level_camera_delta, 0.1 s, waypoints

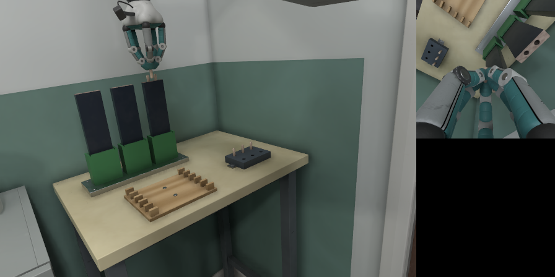R -158 32 776, 1 100 0, -33 1 94, 2, tips 0 -8 146, 8 -3 147, 5 7 147, -6 8 146, -9 -3 147. Base. Camera 337, -3 31 95, 99 10 0

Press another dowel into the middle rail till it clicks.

R435490495500500501506t500515490i477508482m485480482r512481485l523510482 B500500500
